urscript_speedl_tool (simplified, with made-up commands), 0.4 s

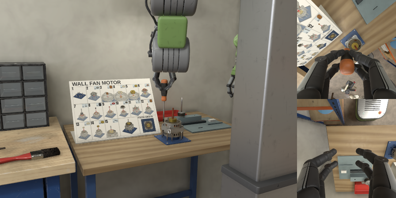R 449 218 1280, 0 100 0, -91 0 -41, 48, tips 19 -32 146, 18 32 147, -18 32 147, -18 -32 147. L 75 178 1223, 0 100 0, 96 0 -28, 8, tips 18 13 146, 18 -11 146, -18 -11 146, -18 12 146. Base. Camera 423, 0 19 98, 100 -1 0

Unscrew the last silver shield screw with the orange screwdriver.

right: speedl(in_tool([0.000, 0.000, 0.000, 0.00, 0.00, 0.00]), a=5)
right: rq_move(159)
right: set_thumb([0.000, 0.000, 0.000])
right: set_index([0.000, 0.000, 0.000])
right: set_middle([0.000, 0.000, 0.000])
right: set_ring([0.000, 0.000, 0.000])
left: speedl(in_tool([0.001, -0.004, 0.015, 0.00, 0.00, 0.00]), a=5)
left: rq_move(255)
left: set_thumb([0.000, 0.000, 0.000])
left: set_index([0.000, 0.000, 0.000])
left: set_middle([0.000, 0.000, 0.000])
left: set_ring([0.000, 0.000, 0.000])
set_base([0.000, 0.000, 0.000])
